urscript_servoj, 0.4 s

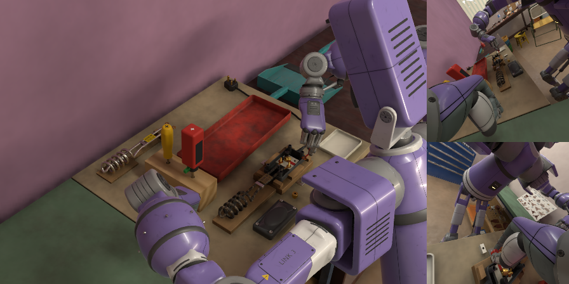R joints 132 48 -109 108 138 -73 -94, 383 -107 933, -2 10 -100, -76 64 8, 0, tips 15 36 124, 16 58 126, 6 45 63, -10 43 56. L joints 109 106 -74 119 126 -73 -59, 329 360 982, 0 0 -100, -36 93 0, 0, tips 21 -44 80, 17 -46 124, 6 -44 75, -10 -40 66. Torso joints 376. Base. Camera -335 856 1926, 58 -50 -64, -64 -77 2
servoj([2.3108, 0.8342, -1.9046, 1.8775, 2.4020, -1.2753, -1.6464]) # right
rq_move(254) # right
set_thumb([0.015, 0.036, 0.124]) # right
set_index([0.016, 0.058, 0.126]) # right
set_middle([0.006, 0.045, 0.063]) # right
set_ring([-0.010, 0.043, 0.056]) # right
servoj([1.9077, 1.8503, -1.2897, 2.0750, 2.2056, -1.2714, -1.0323]) # left
rq_move(255) # left
set_thumb([0.021, -0.044, 0.080]) # left
set_index([0.017, -0.046, 0.124]) # left
set_middle([0.006, -0.044, 0.075]) # left
set_ring([-0.010, -0.040, 0.066]) # left
set_torso([0.376])
set_base([0.000, 0.000, 0.0000])

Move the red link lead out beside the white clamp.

servoj([2.2378, 0.9720, -1.9425, 1.9688, 2.3695, -1.2445, -1.7597]) # right
rq_move(255) # right
set_thumb([0.016, 0.045, 0.121]) # right
set_index([0.018, 0.048, 0.122]) # right
servoj([1.9116, 1.8509, -1.2823, 2.0757, 2.2070, -1.2774, -1.0277]) # left
set_index([0.017, -0.047, 0.125]) # left
set_ring([-0.010, -0.040, 0.067]) # left
set_torso([0.374])
set_base([0.000, 0.000, 0.0001])
